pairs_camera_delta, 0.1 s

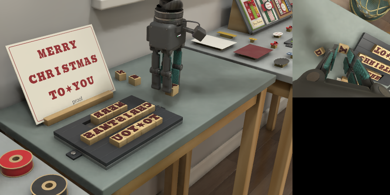R 47 -40 904, -2 89 45, -55 37 -75, 27. Camera 1195, 2 -89 -45

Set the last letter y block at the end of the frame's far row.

position x=-34 y=+5 z=-28 rotation rx=+0.3 ry=-13.9 rz=-7.0 grip=-27
